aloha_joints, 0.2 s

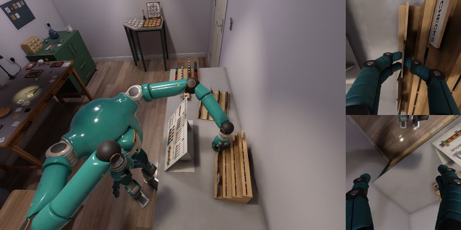R joints 104 57 -51 112 115 -110 -5, 352 -119 366, 0 0 -100, 0 100 0, 126, tips 0 -75 146, 12 74 147, -12 74 147. L joints 96 66 -107 73 -68 66 47, 530 375 75, -5 -1 -100, 89 46 -5, 2, tips 0 10 145, 12 -9 147, -12 -9 146. Torso joints 478. Base. Camera 686 -172 1041, -45 48 -76, 79 61 -8
[1.668, 1.148, -1.867, 1.270, -1.179, 1.159, 0.818, 0.01, 0.000, 0.010, 0.145, 0.012, -0.009, 0.147, -0.012, -0.009, 0.146, 1.820, 0.995, -0.882, 1.955, 2.009, -1.921, -0.082, 1.00, 0.000, -0.075, 0.146, 0.012, 0.074, 0.147, -0.012, 0.074, 0.147, 0.478, 0.000, 0.000, 0.000]

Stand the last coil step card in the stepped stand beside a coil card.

[1.683, 1.158, -1.865, 1.280, -1.178, 1.174, 0.822, 0.09, 0.000, 0.015, 0.145, 0.012, -0.015, 0.147, -0.012, -0.014, 0.146, 1.820, 0.996, -0.881, 1.956, 2.010, -1.921, -0.081, 1.00, 0.000, -0.075, 0.146, 0.012, 0.074, 0.147, -0.012, 0.074, 0.147, 0.478, 0.000, 0.000, 0.000]
